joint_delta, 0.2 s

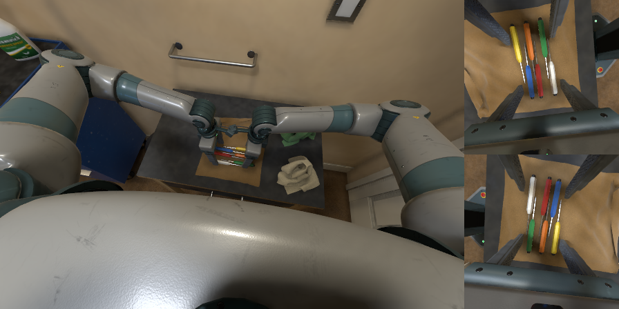R joints 64 22 -98 117 59 -79 10, 423 -7 798, 0 12 -99, 100 -4 0, 92. L joints 71 37 -109 124 60 -69 1, 418 118 797, -1 -11 -99, -100 4 0, 94. Torso joints 769. Base. Camera 115 10 1471, 41 6 -91, 15 -99 0

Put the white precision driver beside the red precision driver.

R489499494486486511493500 L486498495486485510496500 B500500500
